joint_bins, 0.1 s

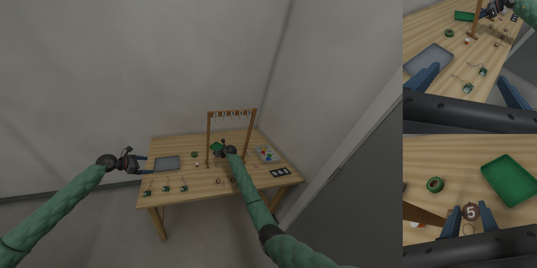R joints 26 8 -14 79 -152 56 -18, 971 -146 865, 66 35 -66, 46 -89 -1, 33. L joints 9 51 -16 115 80 -53 146, 705 296 1023, 45 -69 -57, -84 -54 -2, 110. Torso joints 849. Camera 151 2 1626, 82 -2 -57, -3 -100 0

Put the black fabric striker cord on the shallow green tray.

124 127 132 138 127 123 130 55 128 128 128 128 128 128 128 255 128
